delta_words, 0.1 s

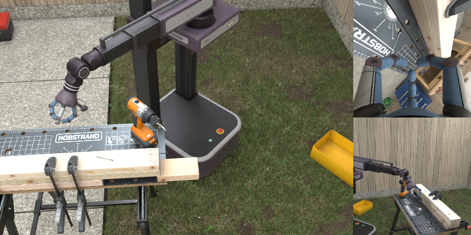R -504 1213 1117, -42 81 -42, -75 -57 -34, 22, tips 0 -19 133, 16 9 132, -17 10 133. Camera 2145, -1 73 68, 100 1 0

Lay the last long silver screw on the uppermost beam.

R down 28 tipaway 0 open 1t500501500i499500500m500500500
